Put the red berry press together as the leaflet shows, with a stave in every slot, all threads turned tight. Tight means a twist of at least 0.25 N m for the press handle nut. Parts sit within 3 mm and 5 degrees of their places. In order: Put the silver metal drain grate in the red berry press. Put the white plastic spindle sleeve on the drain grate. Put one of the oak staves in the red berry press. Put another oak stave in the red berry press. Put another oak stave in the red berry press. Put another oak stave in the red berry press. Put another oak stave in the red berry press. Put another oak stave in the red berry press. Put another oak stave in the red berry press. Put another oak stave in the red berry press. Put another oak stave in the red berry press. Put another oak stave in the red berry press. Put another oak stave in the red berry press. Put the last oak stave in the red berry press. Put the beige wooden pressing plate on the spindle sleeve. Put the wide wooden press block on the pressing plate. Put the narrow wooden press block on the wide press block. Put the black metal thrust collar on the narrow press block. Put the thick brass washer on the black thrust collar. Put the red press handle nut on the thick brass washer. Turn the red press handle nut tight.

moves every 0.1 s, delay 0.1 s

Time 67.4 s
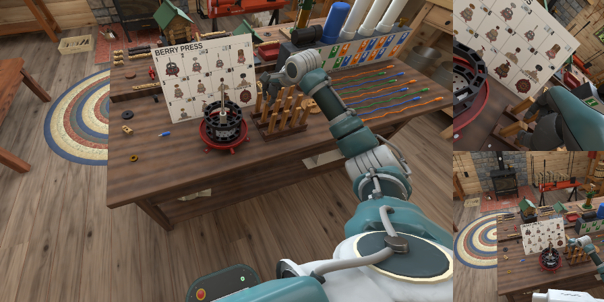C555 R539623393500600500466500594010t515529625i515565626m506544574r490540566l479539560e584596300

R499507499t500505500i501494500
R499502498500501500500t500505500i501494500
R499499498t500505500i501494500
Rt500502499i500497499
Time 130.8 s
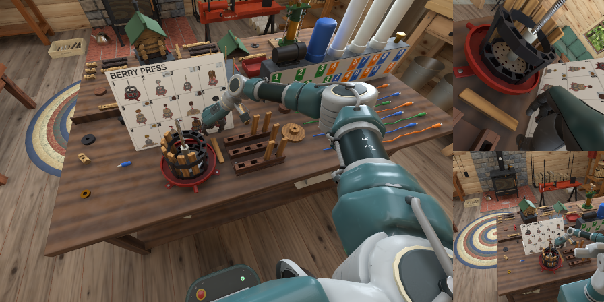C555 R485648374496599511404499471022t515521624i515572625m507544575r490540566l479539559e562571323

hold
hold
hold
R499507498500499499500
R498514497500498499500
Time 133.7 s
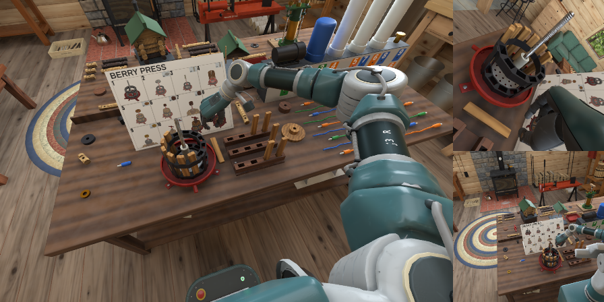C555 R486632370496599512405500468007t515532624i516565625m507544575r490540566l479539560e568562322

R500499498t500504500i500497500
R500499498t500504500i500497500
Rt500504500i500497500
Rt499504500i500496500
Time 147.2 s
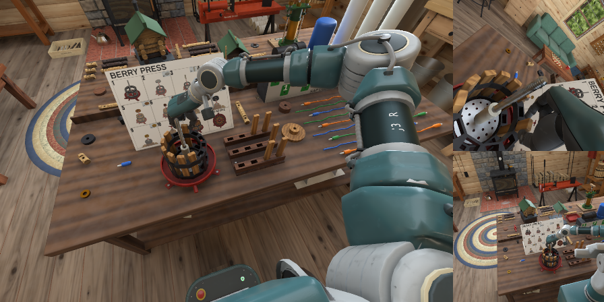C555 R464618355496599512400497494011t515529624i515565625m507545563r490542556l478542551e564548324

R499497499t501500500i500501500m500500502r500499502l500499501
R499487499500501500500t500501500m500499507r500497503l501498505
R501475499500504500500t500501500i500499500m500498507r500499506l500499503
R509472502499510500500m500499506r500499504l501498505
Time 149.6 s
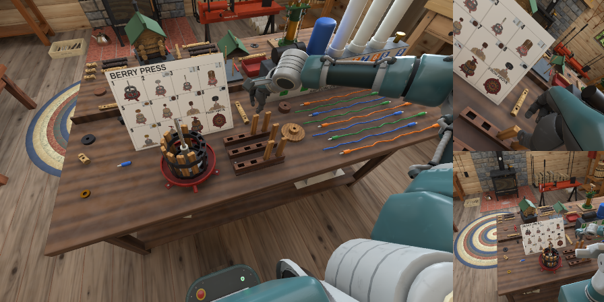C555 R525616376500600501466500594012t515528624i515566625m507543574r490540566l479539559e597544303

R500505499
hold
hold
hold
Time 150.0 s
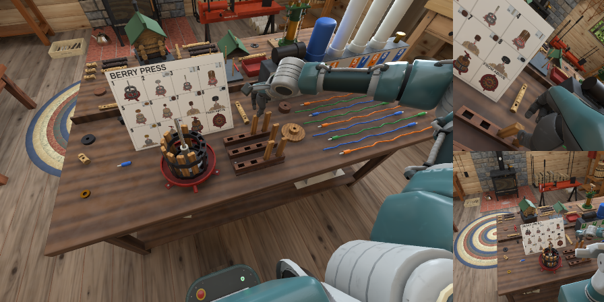C555 R526619377500600500471500596012t515528624i515566625m507543574r490540566l479539559e596546303

R499506499
R499513499t500501500i500497500
R499517498499501499500t499503500i500495500
R499514498i500495500
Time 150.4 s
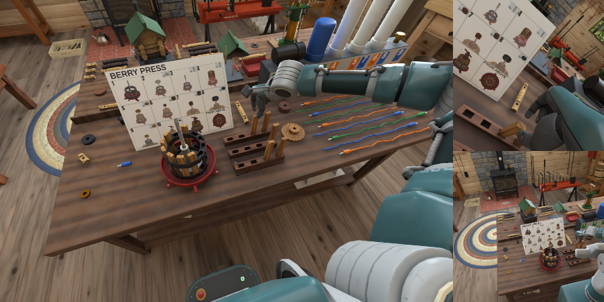C555 R526622377500600500471500596012t515528624i515566625m507543574r490540566l479539559e596547304

R499508498t500503500i501495500
Rt500503500i500495500
Rt500503500i500495500
Rt500503500i500495500
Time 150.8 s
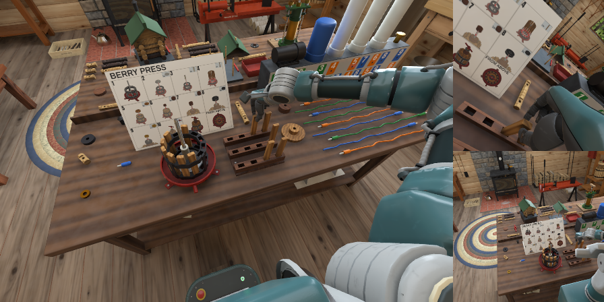C555 R526626376501600499472501596005t515532624i516560626m507543574r490540566l479539559e595548305

R499500499t500503500i501496500
Ri501496498
Rt501507498i502492497m500500498r500501498l500500498
Rt501510497i501490496m500500497r500500497
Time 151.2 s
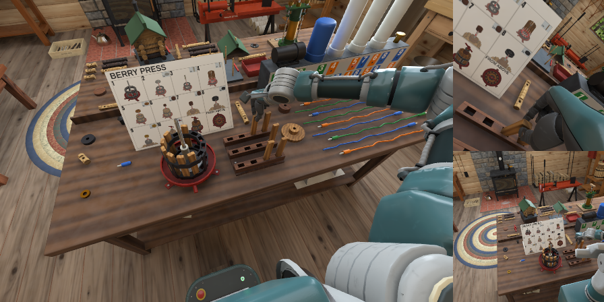C555 R526626377501600499472501596003t515533625i516557626m507543574r490540566l479539559e595548305

Ri501491497m500500497r500500497l501500497
Rt501510497i501490497m500500497r500500497
R499497498m500500497r500500497l501501498
R499486498m500500497r500500497l500500498
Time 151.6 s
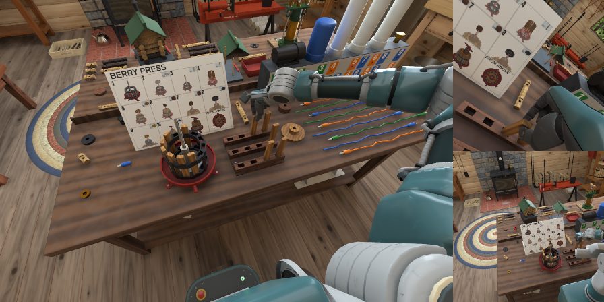C555 R526626376501600499472501596001t515534624i516556625m507544571r490540562l479539557e595548305

R498472498e504490495
R493463494501497500500m500500497r500500497l500500498e504485494
R487461487500494500500
R477467478500490500500m500500497r500501498l500501498
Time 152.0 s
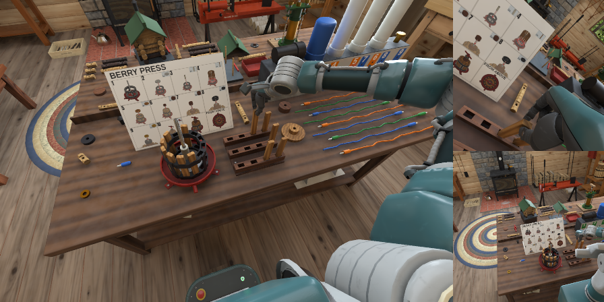C555 R525617376501600500470500596001t515534624i516556626m507544567r490540559l479540554e596544303

R468474472500487500500
R463479469500485500500m500501497r500501498l500501498
R462479468499484500500
R463479468499484500500e492488505
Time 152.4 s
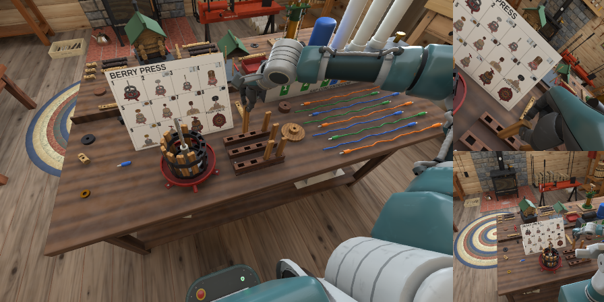C555 R514605366501600500454500589001t515534624i516556626m507544564r490541557l479541552e596540303

R464479468500484500500r499502499l500501499e489486506
R464479468500484500500
R463479468500484500500
R463479468499484500500
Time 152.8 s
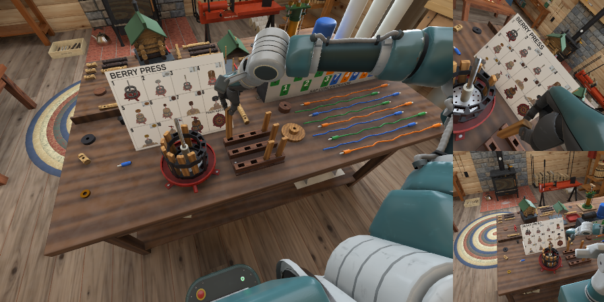C555 R499596353501600500435501576002t515534624i516556626m507545563r490543556l478542551e591535306

R463480468499484500500
R464484468500484500500e479487510
R466490470500485500500e479488510
R477503479500488500500
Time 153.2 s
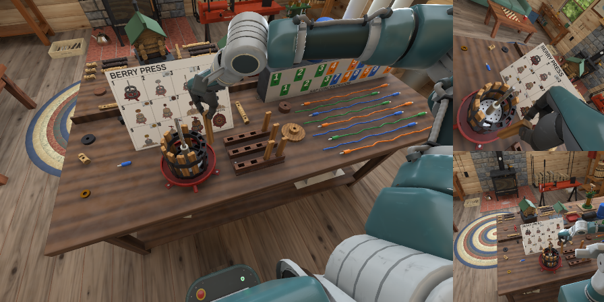C555 R484589340502600500419501559002t515534624i516556626m507545563r490543556l478542551e584530310

R489514489500492500500
R497514496
hold
hold
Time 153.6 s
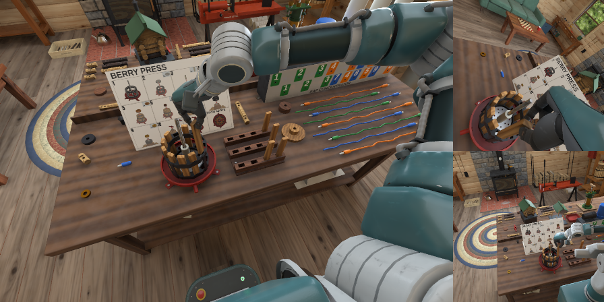C555 R478592334502600500412502548002t515534624i516556626m507545563r490543556l478542551e580530313

hold
hold
R498502499
R497505498
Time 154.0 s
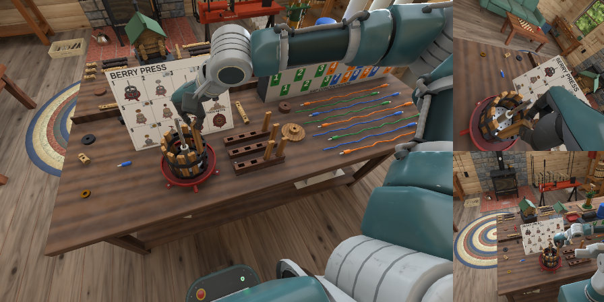C555 R477592334502600500412502548002t515534624i516556626m507545563r490543556l478542551e579530313

R497506498
R498506498
R499506499
R500506499
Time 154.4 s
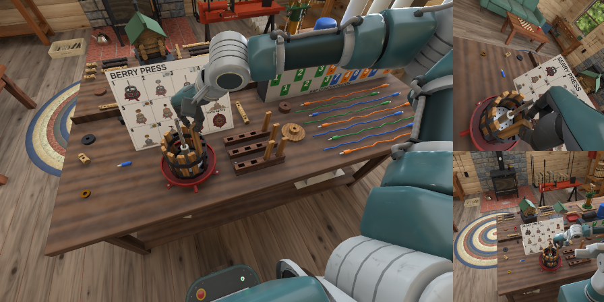C555 R477595334502600500412502548002t515534624i516556626m507545563r490543556l478542551e579531314

hold
hold
hold
R502513497501500502500
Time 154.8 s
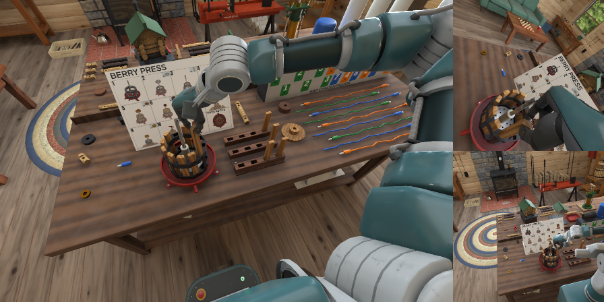C555 R477596334502600500412502548002t515534624i516556626m507545563r490543556l478542551e578532314

R504527497501500504500
R504536497501500504500e507520501
R501536498e499518504
R499530498
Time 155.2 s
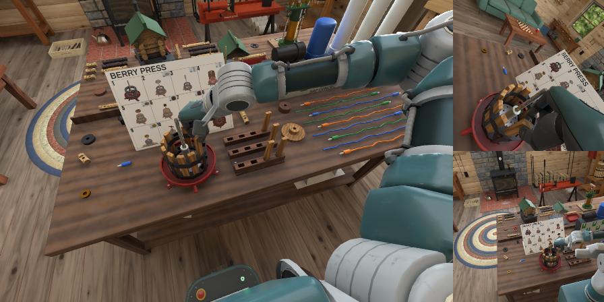C555 R478607334497600501413497548002t515534624i516556626m507545563r490543556l478542551e581537314

R499522499t501507498i501493498
R500516499t500502499i500497499
R500513498t500499500i500501500
R499508498t500499500i500501500
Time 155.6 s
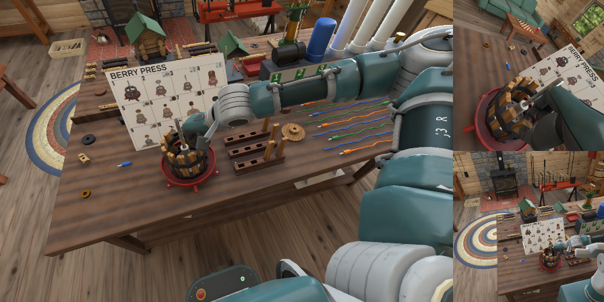C555 R478617334497600502412497548003t515533624i516556626m507545563r490543556l478542551e580543316

Rt500499500i500502500
Rt500498500i500502500
Rt500496500i499506500m500500502r500499501l500499501
Rr500499502
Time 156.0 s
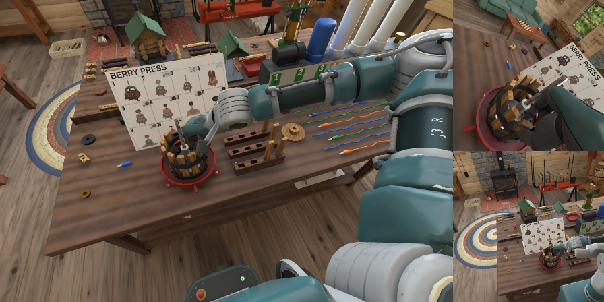C555 R478618334497600502412497548006t515531624i516559626m507545563r490543556l478542551e580544316

Rt500499500m500499507r500498506l501498505
R500494499500501500500t501499500i500503499m500499504r500499505l501499504
R500480499499502500500i500503499m499499507l501499506
R507471501498505501500t500499500m499500505r500500502
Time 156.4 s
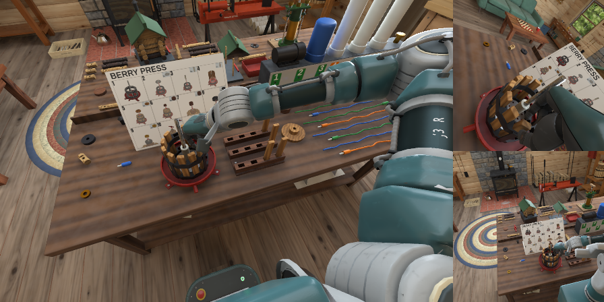C555 R478616334497600501413497549011t515529624i515564625m507544569r490541561l478540555e580544316

R525476504497511502500m500500505r500500502l500499504e529491480
R542488507496516504500m500500502r500500502l500500502e540503471
R552500509496519504500m500500501r500500502l500500501e546511465
R554507510496519504500r500500502e543515462
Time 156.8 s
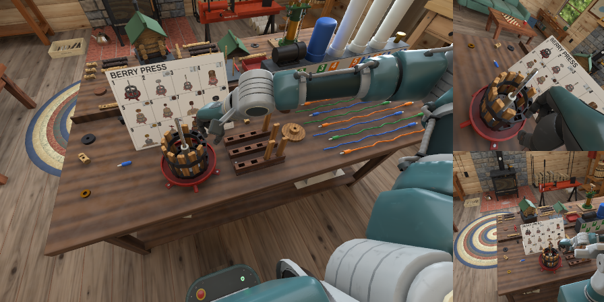C555 R490608336493600498423496564012t515528624i515567625m506543574r490541564l478539559e590541309

R553510510495518504500
R552509510495518504500r500500501
R553509510495518503500
R554509510496518503500
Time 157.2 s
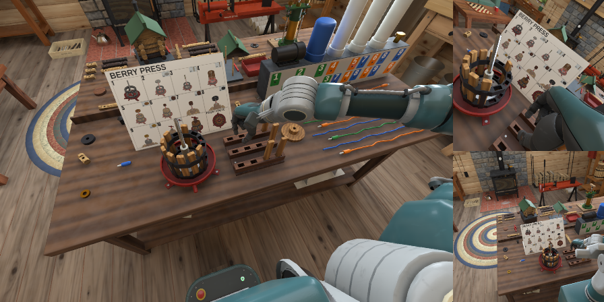C555 R512612341485599494443497582012t515528624i515567625m506543574r490541565l478539559e606548292

R553509509496518503500
R547510508496516503500
R533513506497512502500
R518513503498508501500
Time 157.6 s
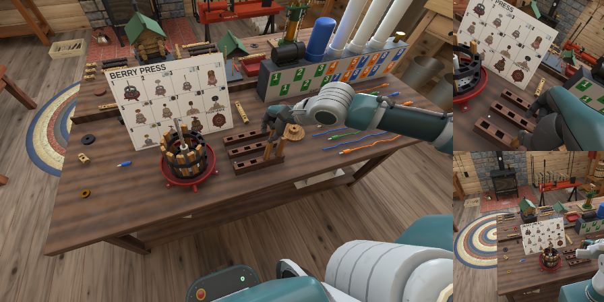C555 R533616345479597492465500594012t515528624i515567625m506543574r490541565l478539559e615554275

R507508500
R501502499500501500500
hold
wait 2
R499507500501500500500
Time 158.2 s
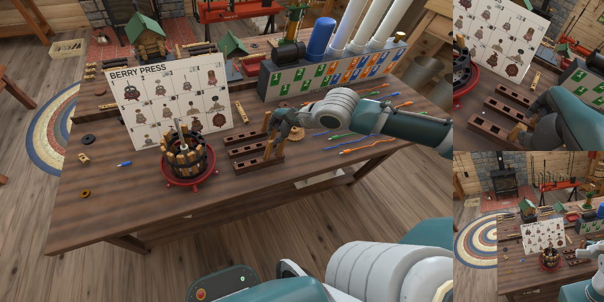C555 R536619346477597492469501595012t515528624i515567625m506543574r490541565l478539559e616555273

R498514500t500502500i500499500
R498517499t500504500i500496500
R499514499t500504500
Rt500504500i500496500
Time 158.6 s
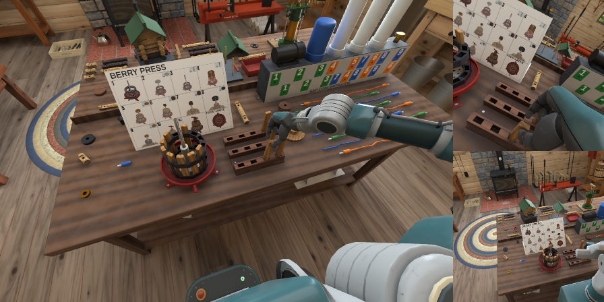C555 R536624346477597492469500595010t515529624i515566625m506543574r490541565l478539559e616555274

R499502498t500504500i500496500
Rt500504500i500496500
Rt500504500i500496500
Rt500504500i501496500
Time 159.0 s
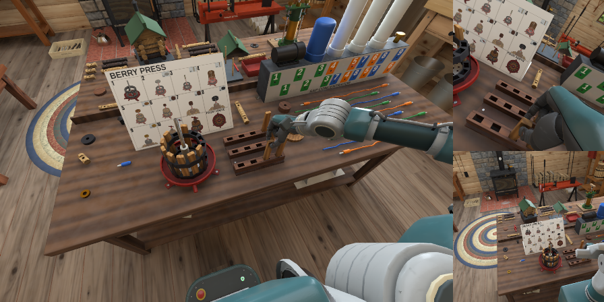C555 R536626346477597492469500595003t515534624i515561625m506543574r490541565l478539559e616555274

Rt500502499i500498499
Rt500506498i501494498m500500498r500500499l501500499
Rt501509497i502491497m500500497r500500497l501500497
Ri501491497m500500497
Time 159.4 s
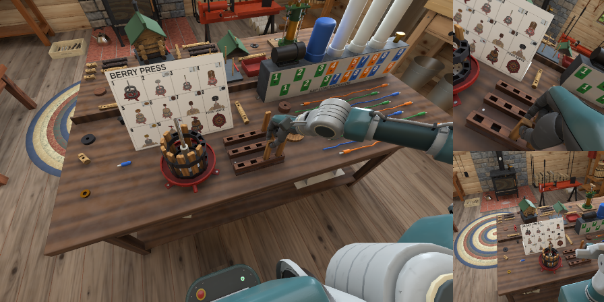C555 R536626346477597492469500595001t515535624i516559625m506544574r490541565l478539559e616555275

Rt501509497i501491497m500500497r500500497
R499497499m500500497r500500497l501500498
R499486499t501509497m500500497l501501498
R498472499m500500497r500500497l500500498
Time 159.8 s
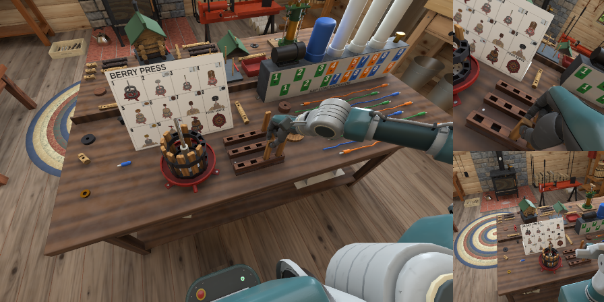C555 R536626346477597492469500595000t515536624i516558625m506544570r490541561l479539556e616555274

R491462500501499500500m500500497l500500498
R481461501m500500497r500501497l500500498
R467466502500497500500
R457473504499496500500m500500497l500501498e483483534
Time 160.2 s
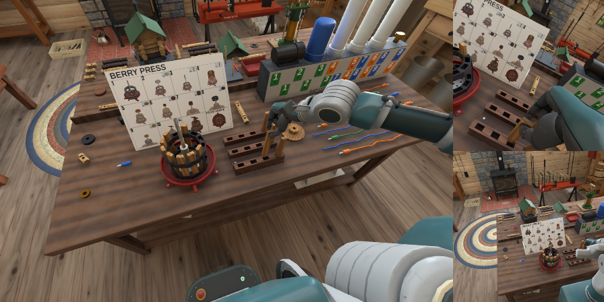C555 R532612346477597493469499595000t515536624i516558625m506544566r490541558l479540553e615554275

R452476504500496500500e479479538
R452476504500496500500m500501498r500501499l500501499e476478537
R453477503500496500500
R453476504500496500500
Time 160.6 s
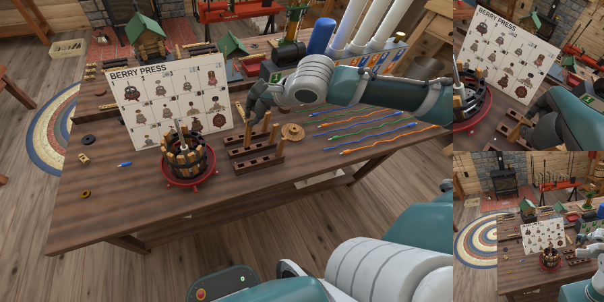C555 R514602348478597491463500593000t515536624i516558625m506544563r490542557l478541552e607546290

R452477504500496500500
R452477504501496500500
R452477504500497500500e464479527
R452476504500497501500e462479524
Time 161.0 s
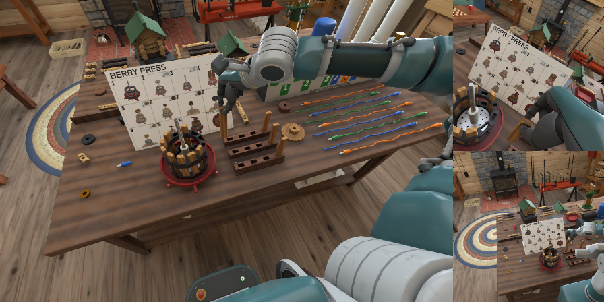C555 R495592350479597490458500591001t515536624i516558625m506545563r490542557l478541551e594538304

R452476504500496501500e462481521
R452477504501496500500
R451480504501496500500
R452488503500496500500
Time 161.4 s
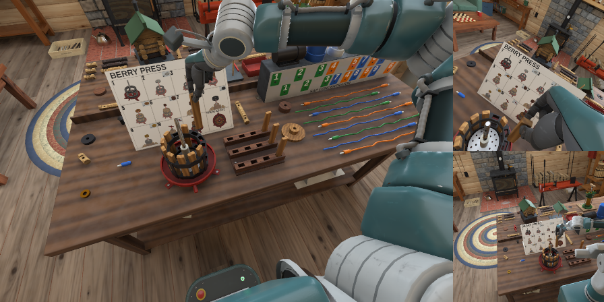C555 R475582353479597489453500588001t515536624i516558625m506545563r490542557l478541551e577529314

R459507503500496500500
R468525502500496501500e471508513
R482532501
R493527500501498501500
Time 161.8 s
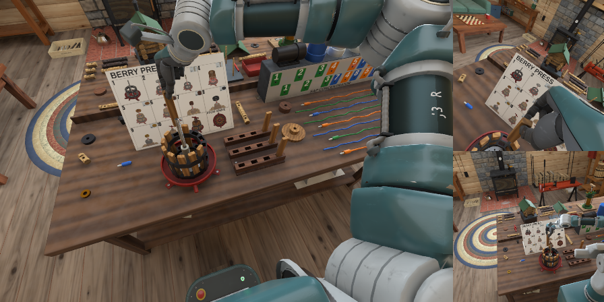C555 R458585355480597487448501585001t515536624i516558625m506545563r490542557l478541551e562529321

R499516499501499500500
hold
R499500498
hold
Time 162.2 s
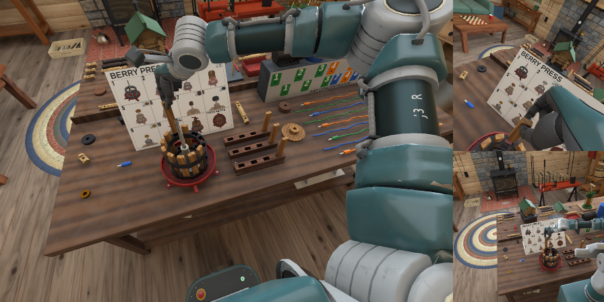C555 R456592355480597487446500584001t515536624i516558625m506545563r490542557l478541551e560533322

hold
hold
R501502498
R501504497
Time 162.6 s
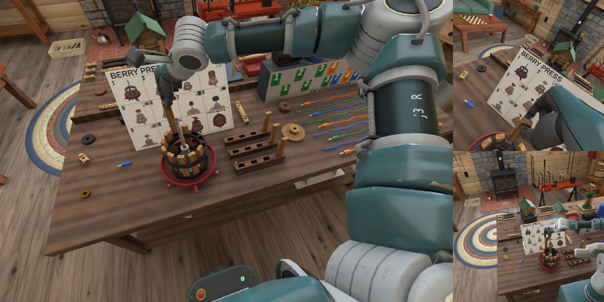C555 R456592355480597487446500584001t515536624i516558625m506545563r490542557l478541551e560533322

R501506497
R500506498
R500506499
R499505499
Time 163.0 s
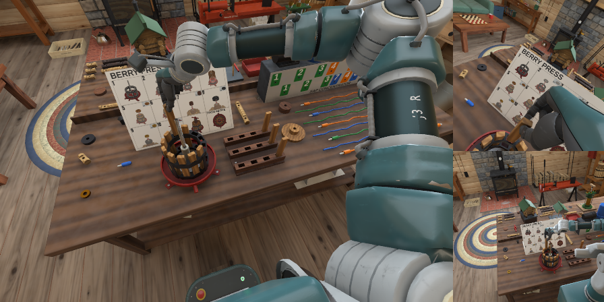C555 R457595354480597487446500584001t515536624i516558625m506545563r490542557l478541551e561534323

R499503498
R499501498
hold
hold
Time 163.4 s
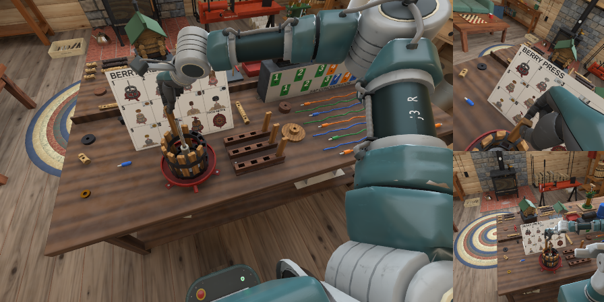C555 R456596354480597487446500584001t515536624i516558625m506545563r490542557l478541551e560535323

R500513497501502500500
R501527496502503501500
R501537496502502501500e499518504
R500536498e496517504
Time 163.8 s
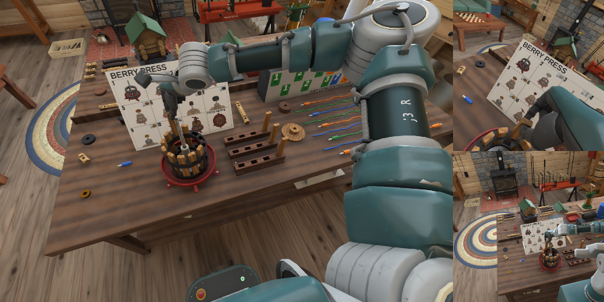C555 R457604354479597489449498586001t515536624i516558625m506545563r490542557l478541551e560537323

R499530498
R499522498t502507498i501493498
R499516498t500502499i500498499
R500512498t500499500i500501500
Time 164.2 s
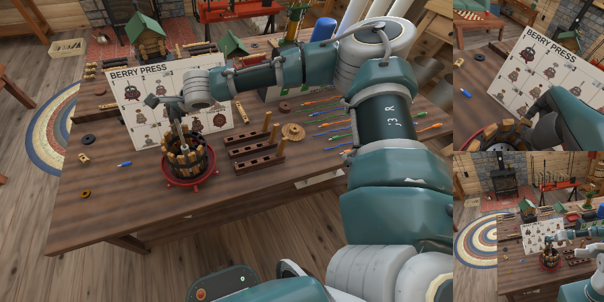C555 R457615354479597490449498586001t515536624i516559625m506545563r490542557l478541551e559544325

R500507499t500499500i500501500
Rt500498500i500502500
R499500499t500497500i500502500
hold
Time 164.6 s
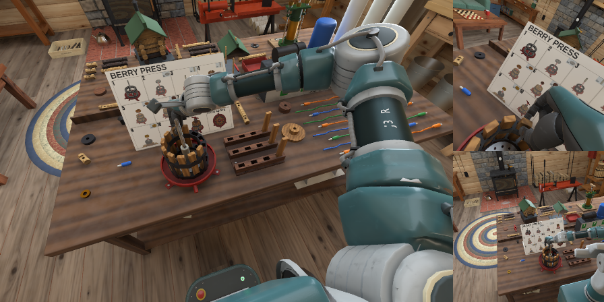C555 R457618354478597490449498586004t515534624i516561625m506545563r490542557l478541551e559546325

Rt500497500m500500502r500499502l500499502
Ri499501500m500499507r500499504l500499503
R499492499t500496500i499504500m500499505
R499479498500501500500m500497505r500499506l501499505
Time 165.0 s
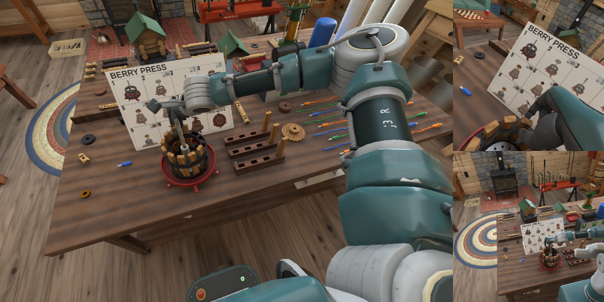C555 R457618354479597490449498586008t515531624i515563625m507544567r490541559l478540554e559546325

R501465498500501499500m500499504e503478496
R503454499501502498500m500499504r500499505l501499504e503470494
R513457500501503497500l500500502
R529471502501503496500m500501502
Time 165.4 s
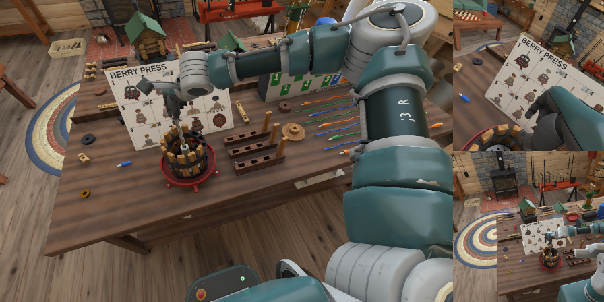C555 R458603354480598491451498587011t515528624i515566625m507542572r491540565l479539559e560538324

R542489504501503496500
R548503505501503497500e538502485
R549511505501503496500m499501501e537504484
R548512505501503496500
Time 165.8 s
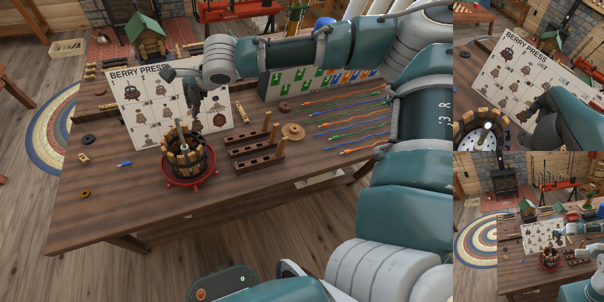C555 R476599356484599493455499589012t515528624i515566625m507543573r491540566l479539559e572534318

R548512504501503496500m500500501
R549512504501503496500
R549512504501503496500e532508478
R548512505501503496500
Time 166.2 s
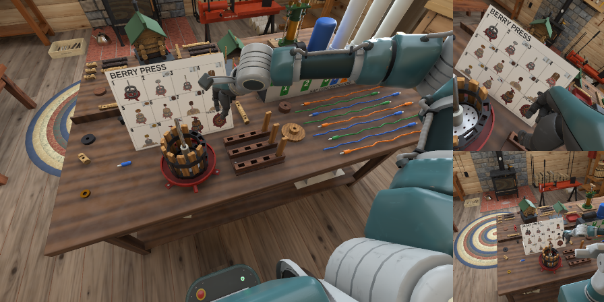C555 R497604359489599495459500591012t515528624i515566625m506543574r491540566l479539559e587538310

R548511505501502497500
R549512505501503497500
R549512505502503496500
R548512505502503496500
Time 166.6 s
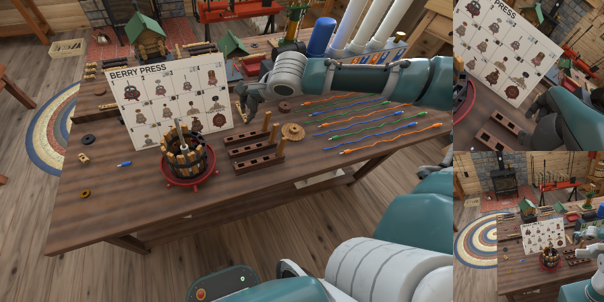C555 R518610361494600497463500593012t515528624i515566625m507543574r491540566l479539559e599543300

R548512505501503496500e520509475
R548512505501503496500
R539512504501502497500
R526515501501502498500
